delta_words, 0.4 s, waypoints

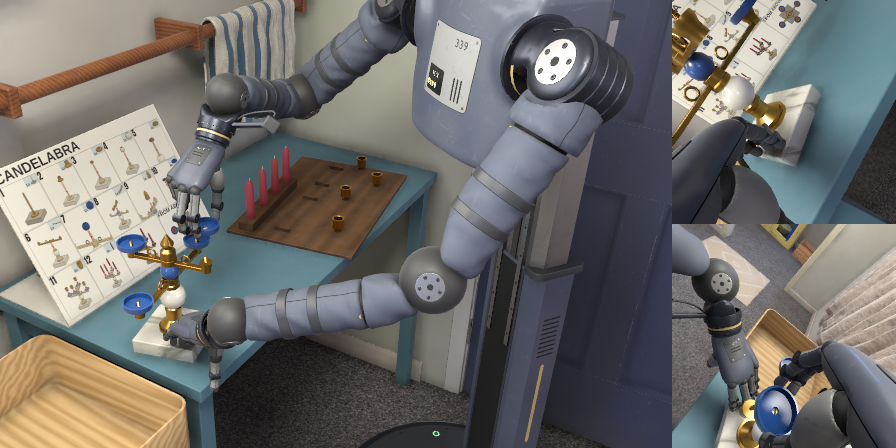R -209 622 1090, 0 100 1, -47 0 -88, 45, tips 15 14 124, 24 74 125, 6 74 125, -10 43 56, -22 41 51. L -215 850 1002, -18 98 9, 51 17 -84, 96, tips 15 12 123, 21 -100 125, 4 -106 125, -13 -107 122, -28 -104 102. Base. Camera 882, 1 49 87, 100 -3 0

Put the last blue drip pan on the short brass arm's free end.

R left 1 up 2 near 12 ccw 2 close 15t500512498i500494499m500494499r500499500l501500500 L right 2 down 4 near 1 tipnear 1 tipright 1 close 11t500500500i500509502m500500501 B500500500
